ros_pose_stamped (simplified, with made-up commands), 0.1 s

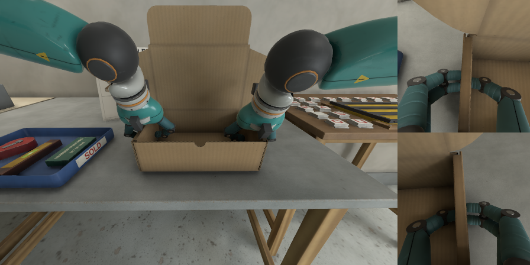R 546 -123 25, 59 0 -81, -2 -100 -1, 4, tips 0 -12 128, 12 10 130, -12 10 130. L 555 124 29, 55 1 -83, 2 -100 0, 4, tips 0 12 128, 12 -10 130, -12 -10 130. Base. Head 0 26. Camera 199 2 219, 90 0 -45, 0 -100 0
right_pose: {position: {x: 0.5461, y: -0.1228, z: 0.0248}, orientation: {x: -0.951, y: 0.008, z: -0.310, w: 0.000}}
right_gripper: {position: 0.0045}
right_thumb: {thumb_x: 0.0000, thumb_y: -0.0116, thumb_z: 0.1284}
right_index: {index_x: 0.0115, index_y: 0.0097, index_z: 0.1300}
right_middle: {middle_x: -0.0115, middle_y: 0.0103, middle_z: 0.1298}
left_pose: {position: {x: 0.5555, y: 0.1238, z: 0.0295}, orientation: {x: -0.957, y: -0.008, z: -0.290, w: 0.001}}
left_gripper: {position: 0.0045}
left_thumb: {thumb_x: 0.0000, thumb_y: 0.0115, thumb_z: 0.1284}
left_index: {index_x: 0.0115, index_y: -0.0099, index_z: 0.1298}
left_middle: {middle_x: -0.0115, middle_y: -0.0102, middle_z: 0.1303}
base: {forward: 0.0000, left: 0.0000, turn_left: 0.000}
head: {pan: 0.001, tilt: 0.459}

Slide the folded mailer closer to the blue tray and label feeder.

right_pose: {position: {x: 0.5445, y: -0.1250, z: 0.0245}, orientation: {x: -0.951, y: 0.007, z: -0.310, w: 0.001}}
right_gripper: {position: 0.0000}
right_thumb: {thumb_x: 0.0000, thumb_y: -0.0036, thumb_z: 0.1231}
right_index: {index_x: 0.0115, index_y: 0.0033, index_z: 0.1266}
right_middle: {middle_x: -0.0115, middle_y: 0.0045, middle_z: 0.1268}
left_pose: {position: {x: 0.5533, y: 0.1234, z: 0.0297}, orientation: {x: -0.957, y: -0.008, z: -0.289, w: 0.002}}
left_gripper: {position: 0.0003}
left_thumb: {thumb_x: 0.0000, thumb_y: 0.0035, thumb_z: 0.1242}
left_index: {index_x: 0.0115, index_y: -0.0042, index_z: 0.1275}
left_middle: {middle_x: -0.0115, middle_y: -0.0043, middle_z: 0.1263}
base: {forward: 0.0159, left: 0.0116, turn_left: -0.002}
head: {pan: -0.001, tilt: 0.459}
